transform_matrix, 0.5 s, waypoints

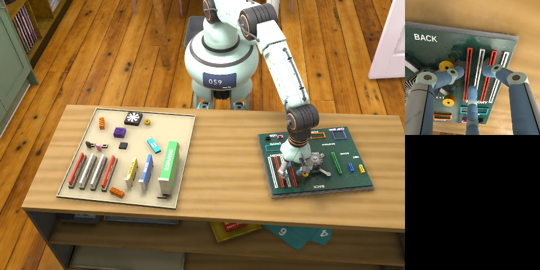R 605 271 55, 0 -1 -100, -24 -97 1, 37, tips 0 -25 146, 24 13 147, -23 13 147. Base. Camera 1473 86 1176, -67 -9 -74, -8 100 -4
matrix: 0.970 -0.242 0.000 0.605 -0.242 -0.970 -0.011 0.271 0.002 0.011 -1.000 0.055; gripper: 0.037; thumb: 0.000 -0.025 0.146; index: 0.024 0.013 0.147; middle: -0.023 0.013 0.147
base: 0.000 0.000 0.000

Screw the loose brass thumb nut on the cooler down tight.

matrix: 0.971 -0.238 -0.003 0.600 -0.238 -0.971 -0.013 0.309 0.001 0.013 -1.000 0.063; gripper: 0.039; thumb: 0.000 -0.028 0.147
